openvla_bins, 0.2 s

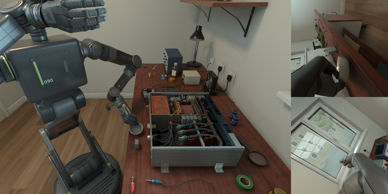R -140 -254 437, 88 -33 34, 47 49 -74, 96, tips 15 -12 123, 21 106 124, 4 106 125, -13 107 122, -28 104 102. L -50 155 950, 77 50 39, 0 -62 79, 0, tips 14 -40 124, 16 -52 125, 6 -45 63, -10 -42 56, -22 -42 51. Camera 684, -1 -84 -54

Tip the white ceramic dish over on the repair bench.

128 128 128 128 128 128 255 128 128 128 128 128 128 128 128 128 128 128 128 128 128 128 129 134 110 150 127 127 0 128 128 128 128 127 128 128 128 128 128 128 128 128 128 128
